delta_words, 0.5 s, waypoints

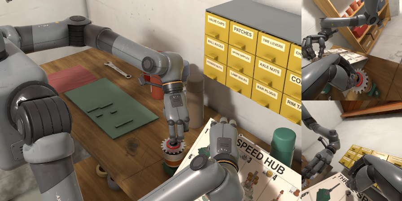R 150 649 816, 16 56 81, 8 -83 55, 12, tips 17 32 124, 25 61 124, 6 61 124, -14 61 121. L 35 738 933, 1 100 1, -20 -1 98, 9, tips 16 -35 123, 25 -63 125, 6 -58 124, -14 -42 57. Base. Camera 1780, -3 54 84, 100 5 0

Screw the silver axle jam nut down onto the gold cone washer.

R near 1 tipaway 0t500500500i500500500m500499500r500500500 L left 3 up 1 near 2 cw 12 open 5t500503499i500497500m500497500r500500500 B500500500
